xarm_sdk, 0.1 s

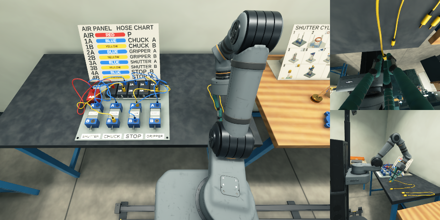R 367 -94 82, -58 -13 -80, 58 -76 -30, 16. Base. Head 0 55. Camera 13 169 690, 57 0 -82, 0 -100 0
arm.set_servo_cartesian([366.8, -93.8, 82.4, -159.6, 31.1, 48.4])
arm.set_gripper_position(108)
base.move(0.0, 0.0, 0.0)
head.move(-0.1, 55.0)

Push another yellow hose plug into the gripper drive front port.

arm.set_servo_cartesian([365.6, -90.3, 140.0, -163.8, 25.3, 59.4])
arm.set_gripper_position(0)
base.move(0.0, -0.1, 0.0)
